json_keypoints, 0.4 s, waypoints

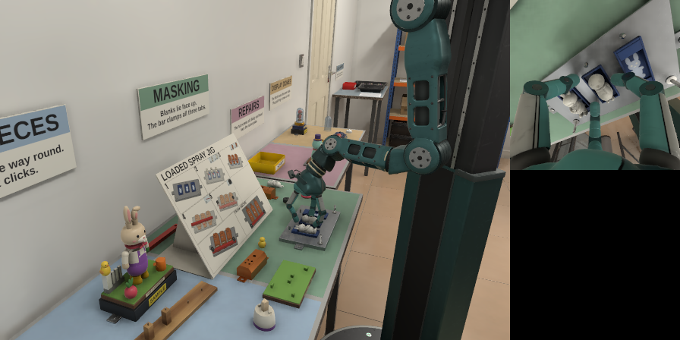R 231 -188 36, 0 0 -100, -96 26 0, 56, tips 0 -36 152, 32 18 152, -31 18 152. Base. Camera 746 747 601, -32 -88 -36, -94 34 0
{"arm": {"points": [231.3, -187.8, 156.0, 268.0, -197.6, 36.0, 195.0, -177.7, 36.0], "thumb": [0.0, -36.0, 152.1], "index": [31.8, 18.4, 152.4], "middle": [-30.9, 17.8, 152.1]}, "base": [0.0, 0.0, 0.000]}

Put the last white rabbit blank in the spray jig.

{"arm": {"points": [229.4, -195.5, 189.0, 266.2, -206.8, 69.2, 193.4, -186.3, 68.8], "thumb": [0.0, -35.7, 152.8], "index": [32.2, 18.3, 152.4], "middle": [-31.2, 17.5, 152.0]}, "base": [0.2, 0.0, 0.000]}
